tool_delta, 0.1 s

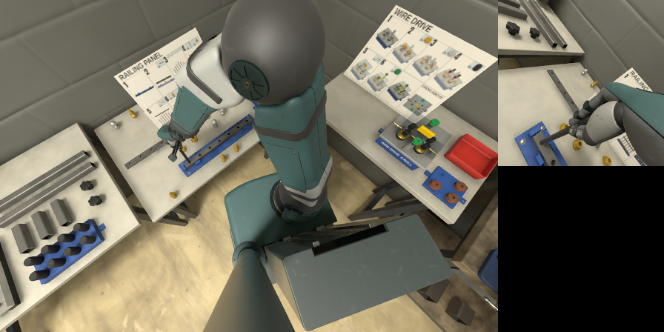R -273 616 320, 0 100 0, -87 0 50, 0, tips 15 38 124, 23 49 125, 6 58 125. Base. Camera 814, 0 93 36, 100 0 0

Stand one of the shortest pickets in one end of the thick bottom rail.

R500500502500500500499t498509497i499498499m500491496 B500500500
